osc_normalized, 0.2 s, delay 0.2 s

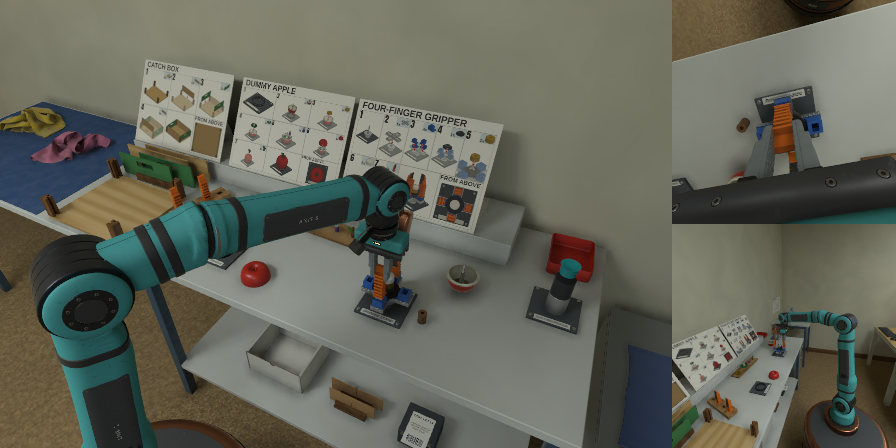R 528 423 150, 0 0 -100, -94 34 0, 21. Base. Camera 563 -353 891, -13 78 -61, 99 15 -3

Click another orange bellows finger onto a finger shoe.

[0.000, 0.001, -0.026, 0.000, 0.000, 0.000, 1.00, 0.000, 0.000, 0.000]
